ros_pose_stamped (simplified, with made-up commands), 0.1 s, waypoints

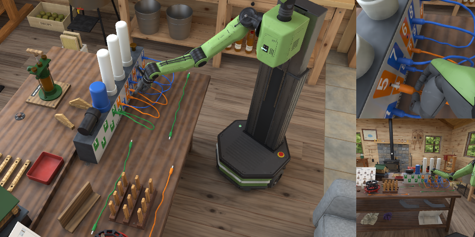R 623 -482 890, 68 -17 -71, -71 -40 -58, 0, tips 17 36 107, 19 53 108, 7 45 63, -10 43 56. Base. Camera 1453 683 2345, -46 -46 -76, -71 71 0
pose: {position: {x: 0.6234, y: -0.4824, z: 0.8900}, orientation: {x: -0.757, y: 0.532, z: -0.355, w: 0.134}}
gripper: {position: 0.0000}
thumb: {thumb_x: 0.0169, thumb_y: 0.0364, thumb_z: 0.1066}
index: {index_x: 0.0188, index_y: 0.0533, index_z: 0.1081}
middle: {middle_x: 0.0065, middle_y: 0.0455, middle_z: 0.0626}
ring: {ring_x: -0.0100, ring_y: 0.0429, ring_z: 0.0556}
base: {forward: 0.0000, left: 0.0000, turn_left: 0.000}

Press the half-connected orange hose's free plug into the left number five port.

pose: {position: {x: 0.6269, y: -0.4895, z: 0.8913}, orientation: {x: -0.757, y: 0.532, z: -0.355, w: 0.134}}
thumb: {thumb_x: 0.0189, thumb_y: 0.0464, thumb_z: 0.1016}
index: {index_x: 0.0208, index_y: 0.0443, index_z: 0.1031}
middle: {middle_x: 0.0065, middle_y: 0.0446, middle_z: 0.0626}
ring: {ring_x: -0.0100, ring_y: 0.0413, ring_z: 0.0569}
base: {forward: -0.0003, left: 0.0000, turn_left: 0.000}
